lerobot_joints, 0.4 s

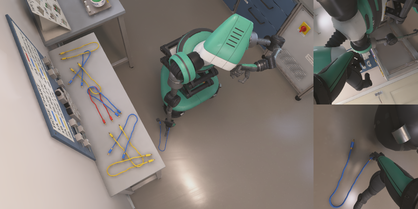R joints 41 19 -107 16 -24 12 -2, 261 -353 69, 40 -37 -84, -53 65 -55, 96, tips 15 -36 106, 23 130 107, 3 130 108, -12 131 104, -30 124 84. L joints 78 61 -28 137 -37 58 60, 388 20 909, 35 -89 -30, 93 37 -1, 14, tips 18 -26 106, 17 -68 108, 6 -43 74, -10 -40 66, -21 -39 60. Torso joints 22. Base. Camera 733 -689 2209, -32 17 -93, 51 86 -2
{"right_j1.pos": 41.0, "right_j2.pos": 19.1, "right_j3.pos": -106.8, "right_j4.pos": 16.1, "right_j5.pos": -23.7, "right_j6.pos": 11.7, "right_j7.pos": -2.2, "right_grip.pos": 100, "right_thumb_x.pos": 14.7, "right_thumb_y.pos": -36.4, "right_thumb_z.pos": 106.3, "right_index_x.pos": 23.4, "right_index_y.pos": 130.5, "right_index_z.pos": 106.6, "right_middle_x.pos": 2.7, "right_middle_y.pos": 130.0, "right_middle_z.pos": 108.2, "right_ring_x.pos": -12.3, "right_ring_y.pos": 130.6, "right_ring_z.pos": 104.5, "right_little_x.pos": -30.4, "right_little_y.pos": 124.3, "right_little_z.pos": 84.3, "left_j1.pos": 78.2, "left_j2.pos": 61.5, "left_j3.pos": -27.5, "left_j4.pos": 136.8, "left_j5.pos": -37.3, "left_j6.pos": 58.5, "left_j7.pos": 60.4, "left_grip.pos": 15, "left_thumb_x.pos": 17.6, "left_thumb_y.pos": -26.3, "left_thumb_z.pos": 106.1, "left_index_x.pos": 17.4, "left_index_y.pos": -67.7, "left_index_z.pos": 107.5, "left_middle_x.pos": 6.4, "left_middle_y.pos": -43.5, "left_middle_z.pos": 74.3, "left_ring_x.pos": -9.7, "left_ring_y.pos": -40.2, "left_ring_z.pos": 66.0, "left_little_x.pos": -21.5, "left_little_y.pos": -39.0, "left_little_z.pos": 59.8, "t1.pos": 21.7, "forward.pos": 0.0, "left.pos": 0.0, "turn_left.pos": 0.0}

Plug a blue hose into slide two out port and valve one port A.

{"right_j1.pos": 40.7, "right_j2.pos": 18.5, "right_j3.pos": -106.2, "right_j4.pos": 15.0, "right_j5.pos": -23.5, "right_j6.pos": 12.3, "right_j7.pos": -2.9, "right_grip.pos": 100, "right_thumb_x.pos": 14.2, "right_thumb_y.pos": -36.6, "right_thumb_z.pos": 106.6, "right_index_x.pos": 1.4, "right_index_y.pos": 117.5, "right_index_z.pos": 109.6, "right_middle_x.pos": 23.7, "right_middle_y.pos": 136.0, "right_middle_z.pos": 103.2, "right_ring_x.pos": -12.3, "right_ring_y.pos": 130.6, "right_ring_z.pos": 104.4, "right_little_x.pos": -30.7, "right_little_y.pos": 125.1, "right_little_z.pos": 82.3, "left_j1.pos": 78.1, "left_j2.pos": 61.4, "left_j3.pos": -27.6, "left_j4.pos": 136.7, "left_j5.pos": -37.3, "left_j6.pos": 58.5, "left_j7.pos": 60.3, "left_grip.pos": 15, "left_thumb_x.pos": 17.6, "left_thumb_y.pos": -26.2, "left_thumb_z.pos": 106.1, "left_index_x.pos": 17.5, "left_index_y.pos": -67.8, "left_index_z.pos": 107.5, "left_middle_x.pos": 6.4, "left_middle_y.pos": -42.8, "left_middle_z.pos": 74.4, "left_ring_x.pos": -9.7, "left_ring_y.pos": -39.6, "left_ring_z.pos": 66.1, "left_little_x.pos": -21.1, "left_little_y.pos": -39.0, "left_little_z.pos": 59.1, "t1.pos": 21.9, "forward.pos": -67.0, "left.pos": -57.2, "turn_left.pos": 6.0}
